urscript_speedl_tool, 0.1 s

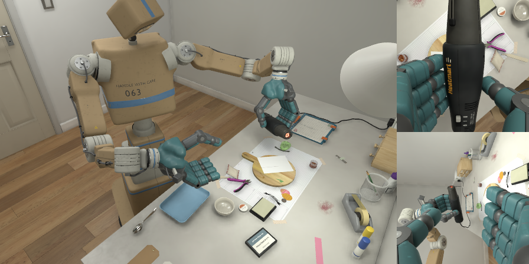R 42 564 638, 92 23 32, -18 97 -17, 75, tips 0 -52 180, 43 49 184, 14 49 184, -14 49 184, -43 49 184. L 317 611 908, -3 96 -29, -99 -7 -15, 57, tips 0 44 180, 43 -39 184, 14 -39 184, -14 -39 184, -43 -39 184. Camera 1605, 0 59 81, 100 0 0

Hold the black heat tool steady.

speedl(in_tool([0.000, 0.000, 0.001, 0.00, 0.00, 0.00]), a=5) # right
rq_move(131) # right
set_thumb([0.000, 0.000, 0.000]) # right
set_index([0.000, 0.000, 0.000]) # right
set_middle([0.000, 0.000, 0.000]) # right
set_ring([0.000, 0.000, 0.000]) # right
set_little([0.000, 0.000, 0.000]) # right
speedl(in_tool([0.193, 0.077, -0.010, -0.10, 0.32, -0.53]), a=5) # left
rq_move(186) # left
set_thumb([0.000, 0.000, 0.000]) # left
set_index([0.000, 0.000, 0.000]) # left
set_middle([0.000, 0.000, 0.000]) # left
set_ring([0.000, 0.000, 0.000]) # left
set_little([0.000, 0.000, 0.000]) # left
